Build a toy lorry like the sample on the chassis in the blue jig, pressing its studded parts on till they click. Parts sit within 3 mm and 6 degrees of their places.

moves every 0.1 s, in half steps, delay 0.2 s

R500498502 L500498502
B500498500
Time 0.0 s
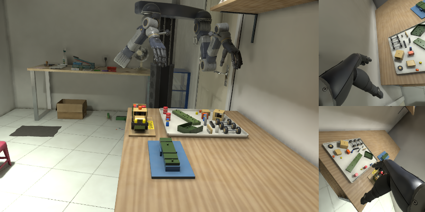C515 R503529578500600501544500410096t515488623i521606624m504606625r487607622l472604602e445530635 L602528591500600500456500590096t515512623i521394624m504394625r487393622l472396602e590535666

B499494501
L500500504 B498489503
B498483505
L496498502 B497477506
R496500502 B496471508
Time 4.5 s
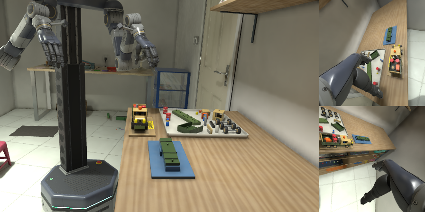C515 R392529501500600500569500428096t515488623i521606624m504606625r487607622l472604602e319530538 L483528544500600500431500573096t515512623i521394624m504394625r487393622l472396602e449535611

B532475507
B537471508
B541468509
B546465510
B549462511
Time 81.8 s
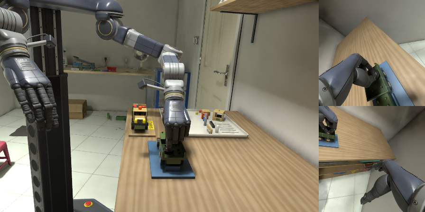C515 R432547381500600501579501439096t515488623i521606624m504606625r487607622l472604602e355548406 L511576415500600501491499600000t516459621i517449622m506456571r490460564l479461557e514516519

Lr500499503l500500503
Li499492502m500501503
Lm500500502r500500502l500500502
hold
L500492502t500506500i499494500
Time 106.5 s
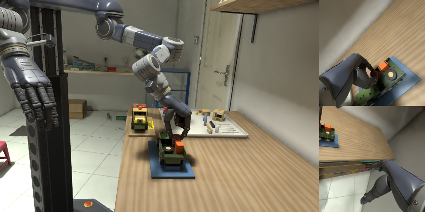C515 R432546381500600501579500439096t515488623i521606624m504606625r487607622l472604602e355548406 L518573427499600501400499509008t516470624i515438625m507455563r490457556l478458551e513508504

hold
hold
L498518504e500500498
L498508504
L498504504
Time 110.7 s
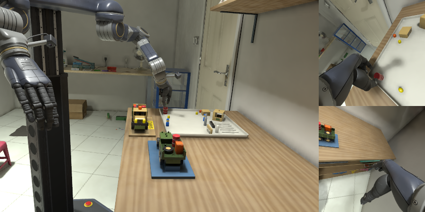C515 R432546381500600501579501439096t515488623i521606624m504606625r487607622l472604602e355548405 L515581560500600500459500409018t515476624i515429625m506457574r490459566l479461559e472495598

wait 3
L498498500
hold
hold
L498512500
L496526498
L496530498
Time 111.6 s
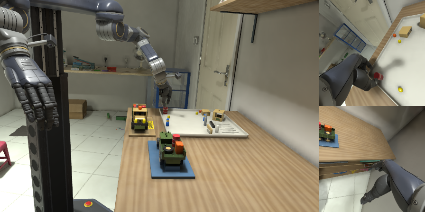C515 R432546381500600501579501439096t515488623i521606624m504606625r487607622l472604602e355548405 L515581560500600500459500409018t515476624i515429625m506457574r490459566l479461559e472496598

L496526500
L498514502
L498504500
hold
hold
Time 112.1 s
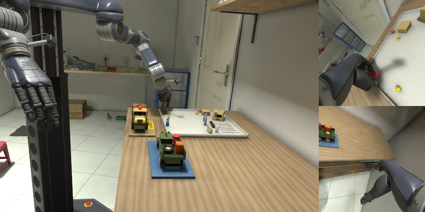C515 R432546381500600501579501439096t515488623i521606624m504606625r487607622l472604602e355548405 L515587560500600500459500409018t515476624i515429625m506457574r490459566l479461559e473501597

Lt500498500i500503500
Lt500497500i500504500
hold
Lt500497500i500504500
Li500504500
Lt500498500i500504500
Lt499498500i500504500
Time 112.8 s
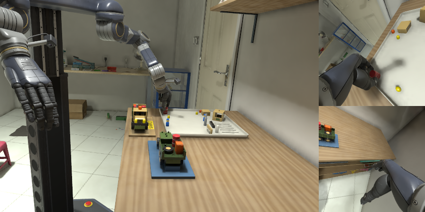C515 R432546381500600501579501439096t515488623i521606624m504606625r487607622l472604602e355548405 L515587560500600500459500409013t516473624i515433625m506457574r490459566l479461559e473501597

Lt499500501i500502500
Lt500495499i501506498m500500499r500500499
Lt502487497i502513496m500500497r500500497l500500498
L498494502t503481494i503518494l501500497
L498474500t502481494m500500497r500500497e502480502
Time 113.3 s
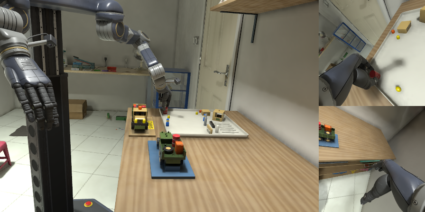C515 R432546381500600501579501439096t515488623i521606624m504606625r487607622l472604602e355548405 L515587560500600500459500409010t515472624i516437625m506457574r490459566l479461559e473501597

L500450494500502500500t502480494i503518494m500500497r500500497l501499497e502464506
L512436469500514500500m500500497e520464493
L525434437500528500500m500500497r500500497l500500498
L537450410500542500500m500500497r500500497l500500498
L544470394500548500500e577494454
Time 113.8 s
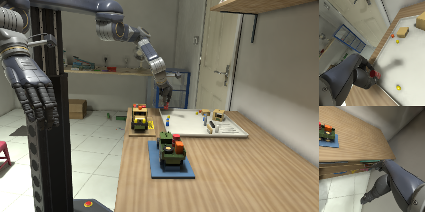C515 R432546381500600501579500439096t515488623i521606624m504606625r487607622l472604602e355548405 L516578557500600500455500411008t516470624i517438625m506457569r490459562l479460555e475495597

L540480386500550500500t502482494i501519493m500500497r499499497l500499498e581496444
L532482384500548500500e577498438
L524482381500548500500e569504438
L520482381498546500500m500499498r500499498l500499499e564500429
L512482380498546498500e558498427
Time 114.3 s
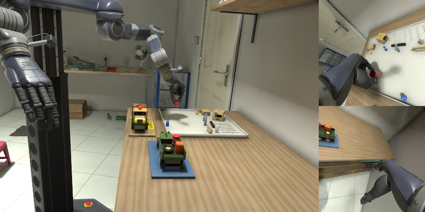C515 R432546381500600501579501439096t515488623i521606624m504606625r487607622l472604602e355548406 L527569528500600501421500438008t516470624i515438625m507457565r490459558l479460552e495493584

L504482380498544498500e552500425
L498484378498544500500e546502420
L494484380500544500500e542496418
L486484379500542500500e537498414
L480484381498542500500e529498413
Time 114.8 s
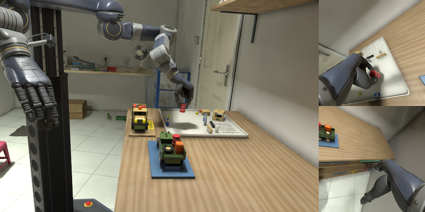C515 R432546381500600501579500439096t515488623i521606624m504606625r487607622l472604602e355548406 L530565495500600500403500477008t516470624i515438625m507456563r490458556l478459551e511492564

L474484382498542500500e522498417
L468484384498542500500e516498415
L462482384498540500500e512496415
L456484388498540500500e506498416
L450484391500540500500e501498414
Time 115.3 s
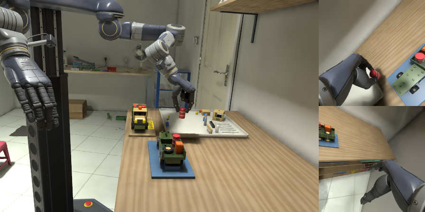C515 R432546381500600501579500439096t515488623i521606624m504606625r487607622l472604602e355548405 L525561461500600501402500517008t516470624i515438625m507456563r490458556l478459551e519491540

L447488395500540500500e496502420
L451512407498534500500e492514427
L460536428498526500500e491524443
L478546461498516500500e492528466
L493544488e495526486
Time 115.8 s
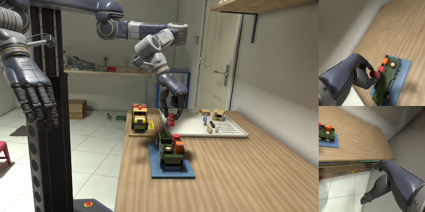C515 R432546381500600501579500439096t515488623i521606624m504606625r487607622l472604602e355548406 L512559431500600501414499551008t516470624i515438625m507456563r490458556l478459551e519492517

L500524502
L500508506
hold
hold
hold
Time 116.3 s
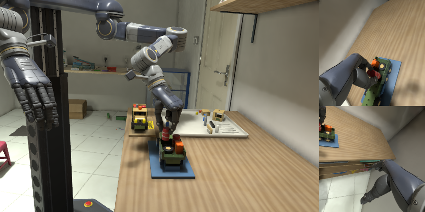C515 R432546381500600501579500439096t515488623i521606624m504606625r487607622l472604602e355548406 L509568426500600500418500557008t516470624i515438625m507456563r490458556l478459551e517497512

hold
hold
L500498504
hold
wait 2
L500512502498500498500
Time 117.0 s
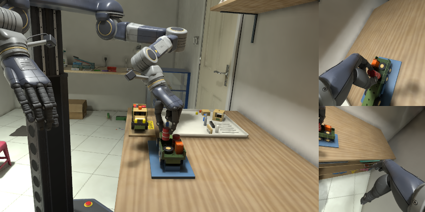C515 R432546381500600501579500439096t515488623i521606624m504606625r487607622l472604602e355548406 L509568426500600500418500557008t516470624i515438625m507456563r490458556l478459551e517497512

L500524502
L498528504498500498500
L498522504
L498512502
L500504502
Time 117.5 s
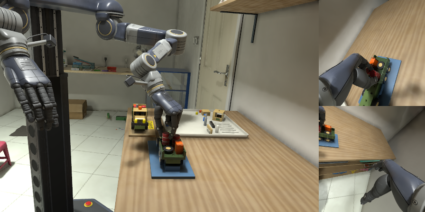C515 R432546381500600501579500439096t515488623i521606624m504606625r487607622l472604602e355548406 L509572426501600499418502557008t516470624i515438625m507456563r490458556l478459551e517500512

hold
L500500502
L500502502t501478492i504522491m500499500r500499500
L500510502t502474490i505526489
L500520502
L500526504e498508496
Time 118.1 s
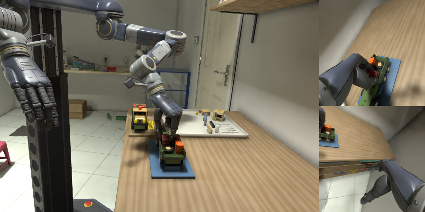C515 R432546381500600501579500439096t515488623i521606624m504606625r487607622l472604602e355548406 L509573426501600499418502557008t516470624i515438625m507455563r490458556l478459551e517501512

L500528504
L500528502
hold
L502518504
L502510504
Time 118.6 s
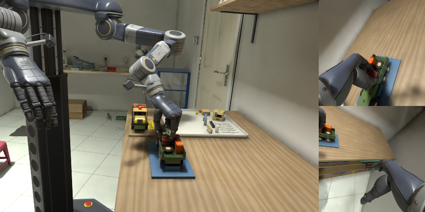C515 R431546382500600501579500439096t515488623i521606624m504606625r487607622l472604602e355548405 L509574426502600498418503557008t515470623i515438625m507455563r490457556l478459551e517501512

L500504504
L500500504
hold
hold
Lt502480494i504520493
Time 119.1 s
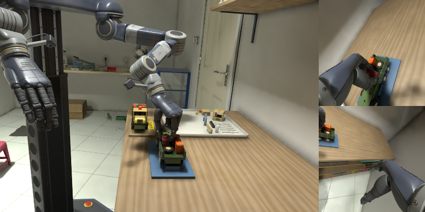C515 R432547381500600501579501439096t515488623i521606624m504606625r487607622l472604602e355548405 L509574426501600499418502557009t515470624i515438625m507455563r490457556l478459551e517501512

L500500502t500493498i501507498
Lt500501500i500499500
Lt500502500i499498500
Lt500503500i500497500
L498496504t500504500i500496500
L498474504t499506500i499494500m500501505r500501502l500501502
L504450506t499504500i499494500m500500506r500502506l500502505e506470508
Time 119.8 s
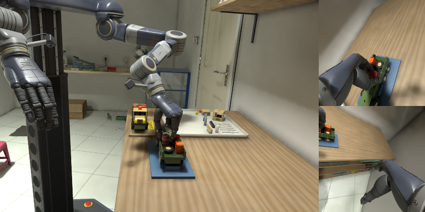C515 R432546381500600501579500439096t515488623i521606624m504606625r487607622l472604602e355548405 L510574426501600499418502557013t516473624i516436625m507455563r490457556l478459551e517501512

L525438527500504500500m500500506r500501505l500501504e512456539
L547442553500506500500m500499504r500501503e514456571
L568468574500508502500m500500502r500500502l500500502e511470599
L582494586500510502500m500500502r500500502e502484610
L583506594500510500500r500500502e494486614
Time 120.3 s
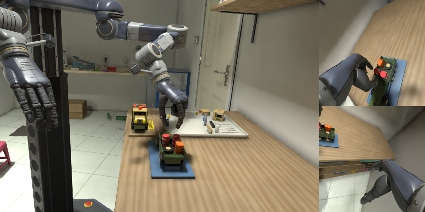C515 R432547381500600501579501439096t515488623i521606624m504606625r487607622l472604602e355548406 L515562432502600499419502559021t515478624i515429625m507455570r490459562l478460556e519493521

L577508598500510500500m499500502r500500502l501500502e484488609
L573510602500510500500r500500502e477486603
Re500498498 L569508604500508500500e471480595
L564508608502508500500m500501501r500501501l500500501e465474586
L560508609502510500500r500501501e462476576
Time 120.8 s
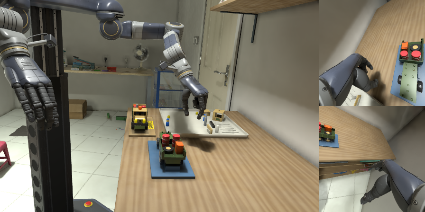C515 R432546381500600501579501439096t515488623i521606624m504606625r487607622l472604602e355548406 L536563457501600499425501566021t515478624i515428625m506455572r490459565l479460558e516488551

L556506609500510500500m500501501e460476568
L552508613500510500500m500500501e459482562
L546508615500510500500m500500501
L540508616500510500500
L536508618502510500500
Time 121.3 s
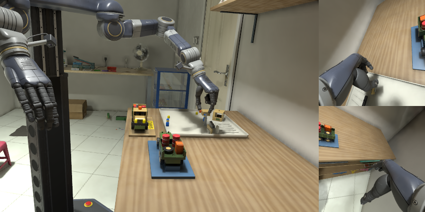C515 R432546381500600501579500439096t515488623i521606624m504606625r487607622l472604602e355548405 L553565487500600499431501573021t515478624i515428625m506456573r490460566l478460559e505482572

L532508620502510500500e445556553
L526508620500512500500e448552543
L520514617500512500500e454548532
L515534599502510500500
L512552577
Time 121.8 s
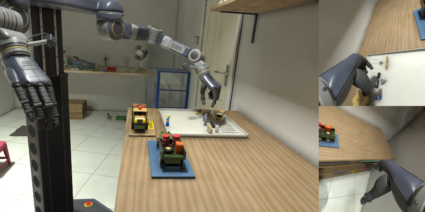C515 R432546382500600501579501439096t515488623i521606624m504606625r487607622l472604602e355548406 L563568520500600499438501578021t515478624i515428625m506456574r490460566l478460559e490494588

L506556542502504498500
L501546514
L498526502
hold
L496498500
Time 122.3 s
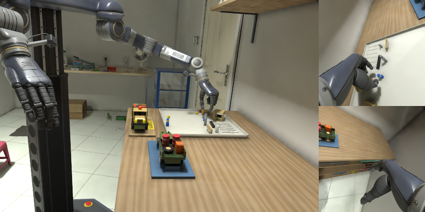C515 R432546382500600501579501439096t515488623i521606624m504606625r487607622l472604602e355548406 L566580537500600500442500581021t515478624i515428625m506456574r490460566l478460559e485507589

L496498500500500500500
L498500500
L496514498
L494528496e504510494
L494532498
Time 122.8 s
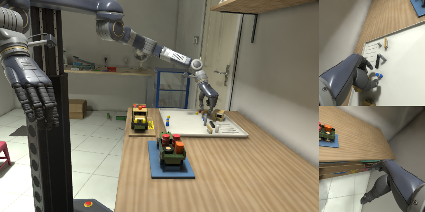C515 R432546381500600501579500439096t515488623i521606624m504606625r487607622l472604602e355548406 L565581537500600500442500581021t515478624i515428625m506456574r490460566l478460559e484508589

L498528500
L498516502
L498504500500500500500
hold
hold
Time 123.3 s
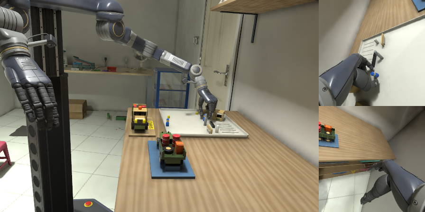C515 R432546381500600501579501439096t515488623i521606624m504606625r487607622l472604602e355548405 L565588537500600500442500581021t515478624i515428625m506456574r490460566l478460559e485511588

hold
hold
L496498500
L496496500
hold
L498498500
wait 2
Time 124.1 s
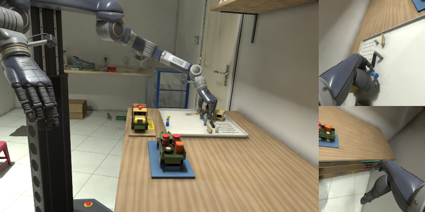C515 R432546381500600501579500439096t515488623i521606624m504606625r487607622l472604602e355548405 L565588537500600500442500581021t515478624i515428625m506456574r490460566l478460559e485511588

Lt500496500i500505500
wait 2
Lt500497501i500505500
Li500505500
Lt500497500i500505500
Lt500495500i500505500
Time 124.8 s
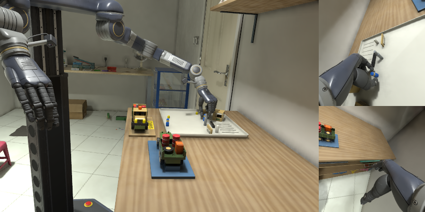C515 R432546381500600501579500439096t515488623i521606624m504606625r487607622l472604602e355548405 L565588537500600500442500581013t515474624i515434625m506456574r490460566l478460559e485511588

Lt500495500i500505500
Lt500496500i501505500
Lt500495500i501505500
Lt500495500i501505500
Lt500497499i500504499
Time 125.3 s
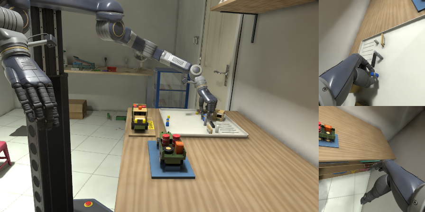C515 R432546381500600501579500439096t515488623i521606624m504606625r487607622l472604602e355548405 L565588537500600500442500581005t515469625i516441626m506456574r490460566l478460559e485511588

Lt501492497i501508496m500500498r500499498l500500499
Lt501487495i502513494m500500497r500500497l501500497
L498486500t501486495
L498460500m500500497r500500497
L498430500m500500497r500500497l500500498e499458514
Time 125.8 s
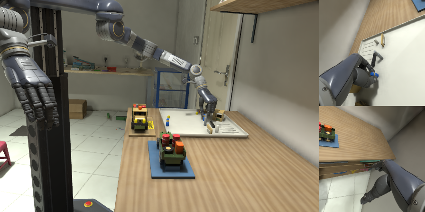C515 R432546381500600501579501439096t515488623i521606624m504606625r487607622l472604602e355548405 L565588537500600500442500581002t515467624i516443625m506456572r490460564l479460558e485511588

L496402498t502487496m500500497l500500498e499436518
L489402471500502500500m500500497r500500497l500500498e505436510
L480430431500506500500m500500497l500499498e520448495
L473464398500510502500m500500497r500499497l500499498e535466480
L468488384500512502500e544478470
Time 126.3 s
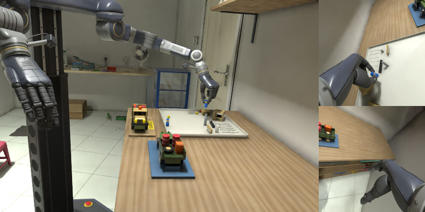C515 R432546382500600500579500439096t515488623i521606624m504606625r487607622l472604602e355548405 L564568532500600500443500582002t515467624i516443625m506456568r491460560l479460554e484499591

L464498382500512500500m500500497l500499498e544480466
L456500384498512498500r499499498e544482462
L450500387498512498500e549480452
L448502389500512500500e551478447
L444500389500512500500m500499499r500498499e549478442
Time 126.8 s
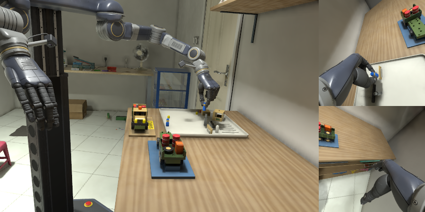C515 R432546381500600501579501439096t515488623i521606624m504606625r487607622l472604602e355548405 L554565501500600500452500588002t515467624i516443625m506456564r490459557l478459552e495492583

L438502393500512500500e547480436
L433502396500512500500e546480428
L429500398498512500500e542484424
L425502402498512500500e538488420
Re502500496 L421502406498512500500e532500420
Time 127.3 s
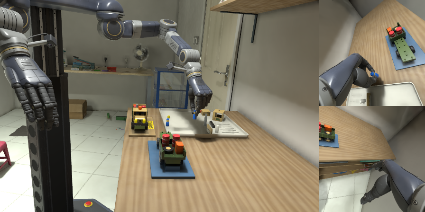C515 R432546381500600501579501439096t515488623i521606624m504606625r487607622l472604602e355548406 L538566471500600501463499593003t515467624i516443625m506455563r490457556l478459551e509485567

L421504412500510500500e528510421
Re500500494 L422508418500510500500e522522423
L439518437498508500500e515528439
L464530466
L485526487500502500500
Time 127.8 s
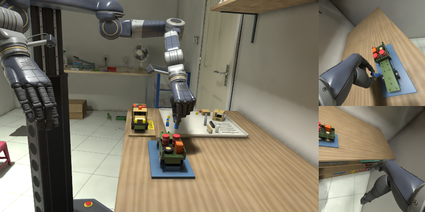C515 R432547381500600501579501439096t515488623i521606624m504606625r487607622l472604602e355547406 L518568446500600500473500596003t515467624i516443625m506455563r490457556l478459551e518486545

L494514500
hold
hold
hold
L500508500498500498500
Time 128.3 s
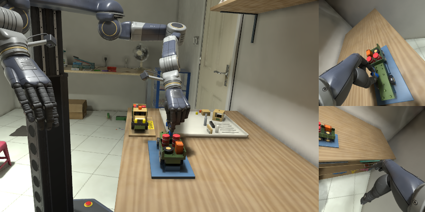C515 R432546381500600501579500439096t515488623i521606624m504606625r487607622l472604602e355548405 L515573443500600500475500597003t515467624i516443625m506455563r490457556l478459551e519491540

L500516502
L500518502
L500514502
L498508502
hold
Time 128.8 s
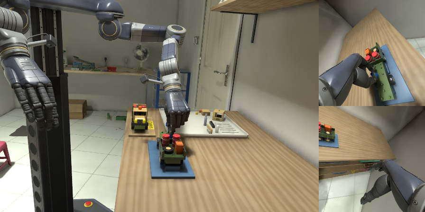C515 R432546381500600501579501439096t515488623i521606624m504606625r487607622l472604602e355548405 L515576443501600500475501597003t515467624i516443625m506455563r490457556l478459551e518493540

hold
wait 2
L500500502
hold
hold
L500506502
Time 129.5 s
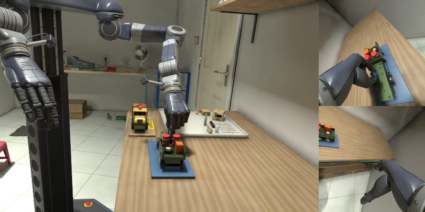C515 R432546381500600501579500439096t515488623i521606624m504606625r487607622l472604602e355548405 L515577443501600500475501597003t515467624i516443625m506455563r490457556l478459551e518494540

L500512502
L500514504
L500514504
L500514502500500500500
hold
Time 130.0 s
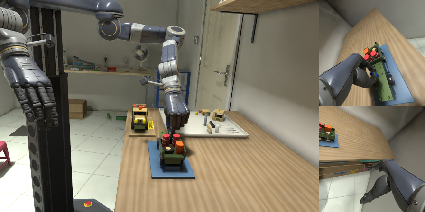C515 R432546381500600501579500439096t515488623i521606624m504606625r487607622l472604602e355548405 L515577443501600499475501597003t515467624i516444625m506455563r490457556l478459551e518495540

L500508504
L500504504
L500502502
L500500502
hold
